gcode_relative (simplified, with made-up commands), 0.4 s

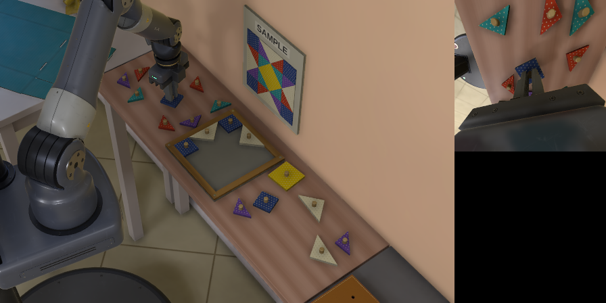R 440 309 46, 1 0 -100, 89 46 1, 9. Base. Camera -40 -1082 1496, 28 59 -76, 90 -43 -1

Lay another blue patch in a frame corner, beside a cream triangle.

G91 G1 X11.5 Y-23.9 Z14.4 A0.0 B0.0 C14.4 S0.4
